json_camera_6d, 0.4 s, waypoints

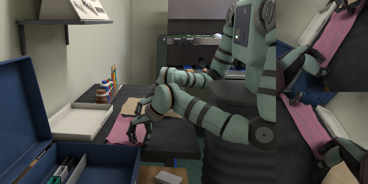R 33 111 1106, -1 96 26, -98 4 -19, 24, tips 12 21 104, 18 57 105, 3 58 105. L 8 169 896, -1 96 27, 91 12 -40, 25, tips 13 -20 104, 17 -57 105, 4 -58 105. Base. Camera 413, 0 -96 -26
{"right": {"position": [0.033, 0.111, 1.106], "rotation": [0.197, 0.262, -0.945, -0.980, 0.041, -0.193], "gripper": 0.024, "thumb": [0.012, 0.021, 0.104], "index": [0.018, 0.057, 0.105], "middle": [0.003, 0.058, 0.105]}, "left": {"position": [0.008, 0.169, 0.896], "rotation": [0.414, -0.238, 0.878, 0.910, 0.119, -0.397], "gripper": 0.025, "thumb": [0.013, -0.020, 0.104], "index": [0.017, -0.057, 0.105], "middle": [0.004, -0.058, 0.105]}, "base": [0.000, 0.000, 0.000]}

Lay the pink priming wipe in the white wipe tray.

{"right": {"position": [0.029, 0.113, 1.105], "rotation": [0.189, 0.262, -0.946, -0.982, 0.043, -0.185], "gripper": 0.011, "thumb": [0.012, 0.028, 0.104], "index": [0.018, 0.050, 0.105], "middle": [0.003, 0.051, 0.105]}, "left": {"position": [0.003, 0.170, 0.898], "rotation": [0.421, -0.237, 0.875, 0.907, 0.119, -0.404], "gripper": 0.010, "thumb": [0.013, -0.028, 0.104], "index": [0.017, -0.048, 0.106], "middle": [0.004, -0.050, 0.105]}, "base": [0.000, 0.001, -0.001]}
